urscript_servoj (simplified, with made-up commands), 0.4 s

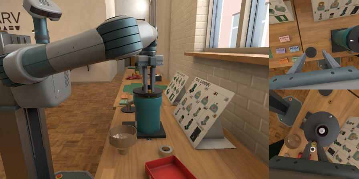R joints 103 23 -88 100 103 -95 -34, 571 -58 256, 0 0 -100, 93 38 0, 24. L joints 120 50 -104 109 -69 93 -122, 544 278 298, 0 0 -100, 1 -100 0, 74. Torso joints 609. Base. Camera 508 -823 449, -1 97 -24, 100 0 -2
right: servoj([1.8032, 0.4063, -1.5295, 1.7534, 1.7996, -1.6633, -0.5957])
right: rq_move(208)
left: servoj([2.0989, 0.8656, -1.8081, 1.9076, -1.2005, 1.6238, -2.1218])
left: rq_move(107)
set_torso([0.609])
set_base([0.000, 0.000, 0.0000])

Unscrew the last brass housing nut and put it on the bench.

right: servoj([1.7462, 0.4007, -1.4479, 1.7538, 1.7591, -1.7267, -1.6785])
right: rq_move(225)
left: servoj([2.0999, 0.8659, -1.8076, 1.9071, -1.1997, 1.6248, -2.1223])
set_base([0.000, 0.000, 0.0001])
